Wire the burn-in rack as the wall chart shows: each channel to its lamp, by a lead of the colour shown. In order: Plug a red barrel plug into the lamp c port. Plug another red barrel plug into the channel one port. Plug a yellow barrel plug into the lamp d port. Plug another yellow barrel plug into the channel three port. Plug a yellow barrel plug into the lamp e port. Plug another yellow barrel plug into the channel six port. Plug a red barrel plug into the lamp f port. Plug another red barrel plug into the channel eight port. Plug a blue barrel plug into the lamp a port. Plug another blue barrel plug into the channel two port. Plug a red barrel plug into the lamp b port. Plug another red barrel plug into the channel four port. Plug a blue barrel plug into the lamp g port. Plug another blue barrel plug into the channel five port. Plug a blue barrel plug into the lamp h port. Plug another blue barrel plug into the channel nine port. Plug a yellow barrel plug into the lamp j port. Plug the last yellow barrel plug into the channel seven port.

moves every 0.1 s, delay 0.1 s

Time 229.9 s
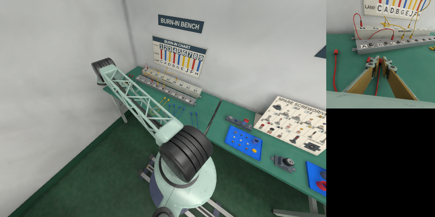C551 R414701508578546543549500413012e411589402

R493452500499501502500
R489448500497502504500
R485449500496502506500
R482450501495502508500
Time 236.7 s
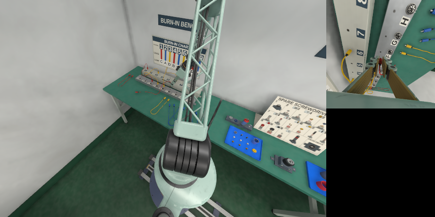C551 R524685481459589520456499410012e547506411

R498513500
R499507501
R500503501500500500500
hold
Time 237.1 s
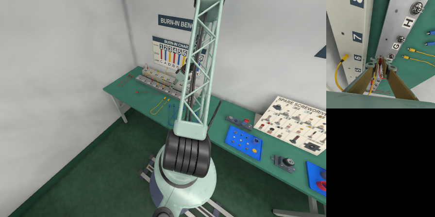C551 R524690482459589521455501411012e548509413

hold
hold
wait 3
R499500500
hold
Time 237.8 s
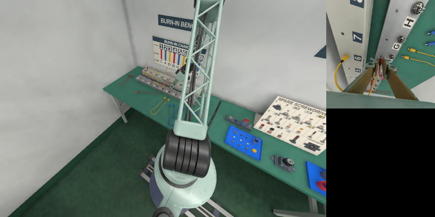C551 R524690482459589521455500411012e547509413

hold
hold
R500502500502500501500
R501505500503500502500
R501506500
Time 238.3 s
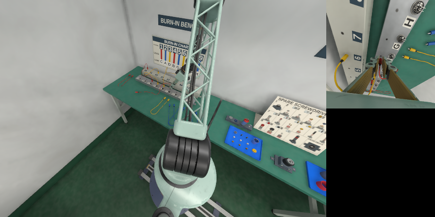C551 R524691482458588523455502411012e548510414

R500506500
R500506500
R500507500
R500509500501500499500
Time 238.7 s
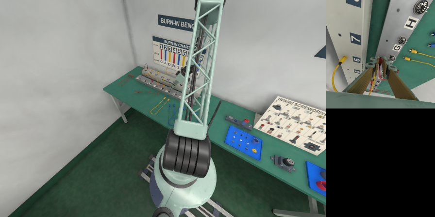C551 R524694482457587523455502411012e549512415

R500511500
R500511500
R500510501
R500503500499500499500
